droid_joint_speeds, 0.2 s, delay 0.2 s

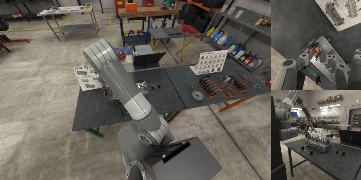R joints -24 42 -15 94 0 54 47, 638 127 230, 1 0 -100, 52 -86 0, 20, tips 0 -23 176, 30 123 158, 0 21 178, -30 120 162. Torso joints 901. Base. Head -26 55. Camera 5 125 959, 52 -26 -82, -44 -90 0

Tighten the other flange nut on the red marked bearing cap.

[0.34, -0.09, 0.49, 0.06, -0.47, -0.02, -1.72, 0.87, 0.000, 0.000, 0.000, 0.000, 0.000, 0.000, 0.000, 0.000, 0.000, 0.000, 0.000, 0.000, 0.000, 0.000, 0.000, 0.00, 0.00, 0.00]
